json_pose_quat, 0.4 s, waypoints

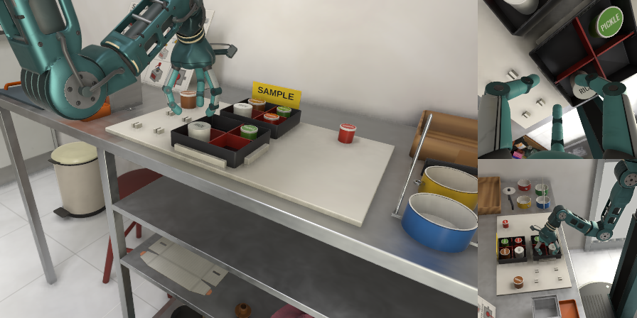R 438 -4 937, 2 -5 -100, -91 -42 1, 66, tips 0 -42 152, 36 21 152, -36 21 152. Base. Camera -123 -452 1173, 77 44 -46, 53 -85 6
{"arm": {"position": [0.438, -0.004, 0.937], "rotation": [0.018, 0.842, -0.539, 0.021], "gripper": 0.066, "thumb": [0.000, -0.042, 0.152], "index": [0.036, 0.021, 0.152], "middle": [-0.036, 0.021, 0.152]}, "base": [0.000, 0.000, 0.000]}

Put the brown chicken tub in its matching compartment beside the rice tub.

{"arm": {"position": [0.528, 0.083, 0.936], "rotation": [0.010, 0.972, -0.235, 0.008], "thumb": [0.000, -0.041, 0.153], "index": [0.036, 0.021, 0.153], "middle": [-0.036, 0.020, 0.152]}}
